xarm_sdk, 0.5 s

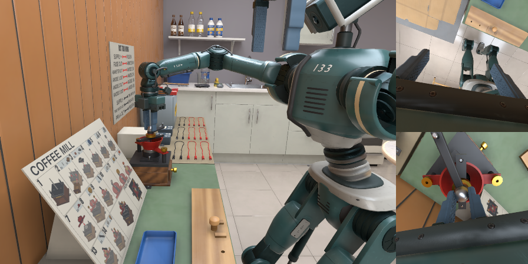R 545 -318 966, 0 0 -100, -75 66 0, 23. L 350 261 1249, 0 0 -100, 0 -100 0, 110. Base. Camera 541 684 1224, -17 -95 -26, -99 17 3
right.set_servo_cartesian([545.2, -318.0, 966.2, -180.0, -0.1, -131.5])
right.set_gripper_position(176)
left.set_servo_cartesian([349.9, 261.0, 1248.9, 180.0, 0.0, 0.0])
left.set_gripper_position(850)
base.move(0.0, 0.0, 0.0)

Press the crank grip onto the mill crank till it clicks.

right.set_servo_cartesian([545.2, -318.4, 966.3, -180.3, -0.2, -131.8])
right.set_gripper_position(254)
left.set_servo_cartesian([349.8, 261.1, 1248.7, 180.0, 0.0, 0.0])
base.move(0.1, 0.0, 0.0)
